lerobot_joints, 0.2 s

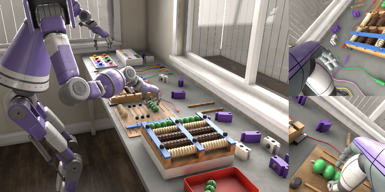R joints 26 36 -30 109 3 -56 44, 480 -199 26, 17 0 -99, 99 -1 17, 20, tips 15 23 124, 15 72 125, 6 44 74, -10 40 66. L joints 58 107 -63 126 96 -25 -14, 350 358 196, 0 0 -100, -86 51 0, 61, tips 15 -9 124, 21 -85 125, 4 -85 125, -12 -85 122. Torso joints 466. Base. Camera 31 -1388 611, 30 87 -39, 95 -33 -1
{"right_j1.pos": 26.0, "right_j2.pos": 36.2, "right_j3.pos": -29.7, "right_j4.pos": 109.0, "right_j5.pos": 2.7, "right_j6.pos": -55.8, "right_j7.pos": 44.2, "right_grip.pos": 21, "right_thumb_x.pos": 15.4, "right_thumb_y.pos": 22.8, "right_thumb_z.pos": 124.3, "right_index_x.pos": 15.2, "right_index_y.pos": 71.9, "right_index_z.pos": 125.1, "right_middle_x.pos": 6.3, "right_middle_y.pos": 43.9, "right_middle_z.pos": 73.7, "right_ring_x.pos": -10.0, "right_ring_y.pos": 40.0, "right_ring_z.pos": 66.1, "left_j1.pos": 58.0, "left_j2.pos": 107.1, "left_j3.pos": -63.0, "left_j4.pos": 126.2, "left_j5.pos": 96.0, "left_j6.pos": -24.8, "left_j7.pos": -14.2, "left_grip.pos": 63, "left_thumb_x.pos": 15.3, "left_thumb_y.pos": -9.2, "left_thumb_z.pos": 124.1, "left_index_x.pos": 20.6, "left_index_y.pos": -84.7, "left_index_z.pos": 125.2, "left_middle_x.pos": 4.1, "left_middle_y.pos": -84.7, "left_middle_z.pos": 125.5, "left_ring_x.pos": -12.3, "left_ring_y.pos": -85.0, "left_ring_z.pos": 121.6, "t1.pos": 466.3, "forward.pos": 0.0, "left.pos": 0.0, "turn_left.pos": 0.0}

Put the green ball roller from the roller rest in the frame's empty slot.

{"right_j1.pos": 25.8, "right_j2.pos": 35.8, "right_j3.pos": -29.8, "right_j4.pos": 108.2, "right_j5.pos": 2.1, "right_j6.pos": -55.0, "right_j7.pos": 44.3, "right_grip.pos": 15, "right_thumb_x.pos": 15.4, "right_thumb_y.pos": 26.0, "right_thumb_z.pos": 124.3, "right_index_x.pos": 15.2, "right_index_y.pos": 68.6, "right_index_z.pos": 125.0, "right_middle_x.pos": 6.3, "right_middle_y.pos": 43.9, "right_middle_z.pos": 73.5, "right_ring_x.pos": -10.0, "right_ring_y.pos": 40.0, "right_ring_z.pos": 66.2, "left_j1.pos": 58.0, "left_j2.pos": 107.1, "left_j3.pos": -63.0, "left_j4.pos": 126.2, "left_j5.pos": 96.0, "left_j6.pos": -24.8, "left_j7.pos": -14.2, "left_grip.pos": 63, "left_thumb_x.pos": 15.3, "left_thumb_y.pos": -8.7, "left_thumb_z.pos": 124.1, "left_index_x.pos": 20.6, "left_index_y.pos": -85.0, "left_index_z.pos": 125.4, "left_middle_x.pos": 4.0, "left_middle_y.pos": -85.4, "left_middle_z.pos": 124.9, "left_ring_x.pos": -12.4, "left_ring_y.pos": -84.3, "left_ring_z.pos": 122.1, "t1.pos": 466.4, "forward.pos": 0.0, "left.pos": 0.0, "turn_left.pos": 0.0}
